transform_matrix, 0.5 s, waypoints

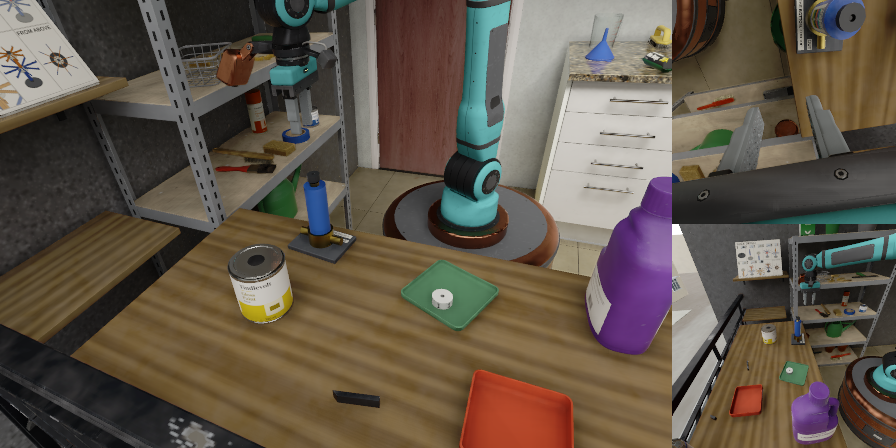R 518 -348 245, 0 0 -100, 100 -7 0, 41. Camera 1254 -1 542, -76 -31 -57, -31 95 -9
matrix: 0.073 0.997 0.001 0.518 0.997 -0.073 0.000 -0.348 0.000 0.001 -1.000 0.245; gripper: 0.041

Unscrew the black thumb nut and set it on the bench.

matrix: 0.946 0.324 -0.003 0.577 0.324 -0.946 -0.002 -0.314 -0.003 0.001 -1.000 0.220
